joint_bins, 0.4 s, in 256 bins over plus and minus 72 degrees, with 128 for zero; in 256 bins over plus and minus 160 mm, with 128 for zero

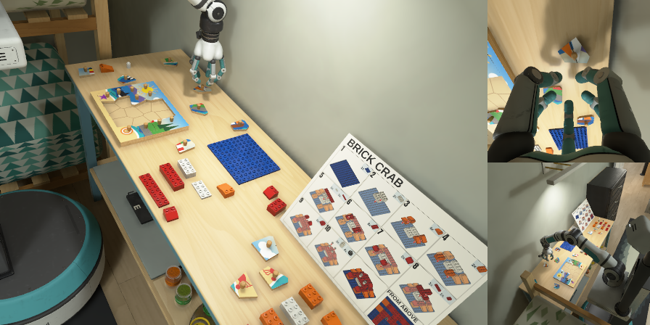R joints 7 60 68 2 51 56, 737 -55 87, -1 0 -100, 44 -90 0, 46, tips 0 -31 147, 30 -9 146, 18 26 147, -18 25 146, -30 -10 146. Torso joints 715. Base. Camera 71 -1067 792, 51 55 -67, 81 -56 16

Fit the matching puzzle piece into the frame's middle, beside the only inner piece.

128 129 126 128 129 127 75 128 128 128 128 128 128 128 128 128 128 128 128 128 128 128 128 128 128 128
